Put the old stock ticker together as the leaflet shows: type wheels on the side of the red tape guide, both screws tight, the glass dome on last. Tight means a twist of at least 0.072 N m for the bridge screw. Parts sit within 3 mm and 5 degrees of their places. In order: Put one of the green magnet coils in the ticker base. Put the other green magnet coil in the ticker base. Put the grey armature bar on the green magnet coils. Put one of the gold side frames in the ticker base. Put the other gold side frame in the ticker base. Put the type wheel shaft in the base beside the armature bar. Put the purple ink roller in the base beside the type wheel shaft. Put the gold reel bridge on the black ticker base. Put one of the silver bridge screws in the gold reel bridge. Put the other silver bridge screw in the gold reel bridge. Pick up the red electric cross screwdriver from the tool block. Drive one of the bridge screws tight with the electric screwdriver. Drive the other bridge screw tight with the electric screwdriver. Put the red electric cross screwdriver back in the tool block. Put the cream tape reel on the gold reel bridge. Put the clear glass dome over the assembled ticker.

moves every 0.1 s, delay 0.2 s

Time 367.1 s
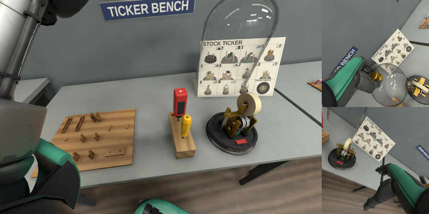C546 R614545273500600500506500600096t515488623i521606624m504606625r487607622l472604602e614554190 L549496336499600500467500406016t515468624i521436625m504438625r487441622l472439609e467487301 E524538

L535492466500503500500e529489468
L525497476e519491474
L515500485e510495485
L506501494500500499500e503499495
L502499497e500501498
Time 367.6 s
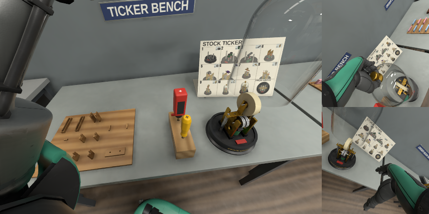C546 R614545273500600500506500600096t515488623i521606624m504606625r487607622l472604602e613554190 L566494320499600500463500407016t515468624i521436625m504438625r487441622l472439609e480483289 E524538

L499498499e499500499
hold
hold
hold
hold
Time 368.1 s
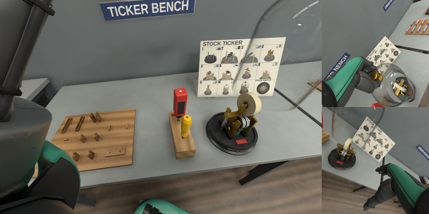C546 R614545273500600500506500600096t515488623i521606624m504606625r487607622l472604602e614554190 L567494319500600500463500407016t515468624i521436625m504438625r487441622l472439609e480483289 E524538

hold
Li499512496m500508497
hold
L499498498
hold
